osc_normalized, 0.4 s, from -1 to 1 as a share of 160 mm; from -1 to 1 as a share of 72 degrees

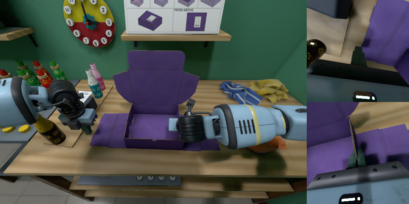R 550 -117 808, 65 -3 -76, -5 -100 0, 3. L 500 280 813, 0 0 -100, -1 -100 0, 0. Base. Head 0 43. Camera 215 0 1253, 73 0 -68, 0 -100 0

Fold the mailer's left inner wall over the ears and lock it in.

[0.000, 0.000, 0.000, 0.000, 0.000, 0.000, 0.96, 0.025, 0.001, -0.027, 0.000, -0.001, -0.007, 0.93, 0.000, 0.000, 0.000, 0.000, 0.000]
